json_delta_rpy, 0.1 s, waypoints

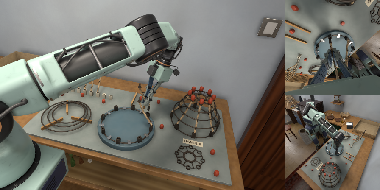R 563 -208 143, -24 24 -94, -71 -70 0, 7. Base. Camera -164 -320 686, 81 15 -57, 23 -97 8

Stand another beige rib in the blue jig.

{"arm": {"position": {"x": -0.1, "y": 0.1, "z": -8.5}, "rotation": {"roll": -0.4, "pitch": -0.5, "yaw": 0.0}, "grip": 0.00}, "base": {"forward": -0.2, "left": -0.5, "turn_left": 0.0}}
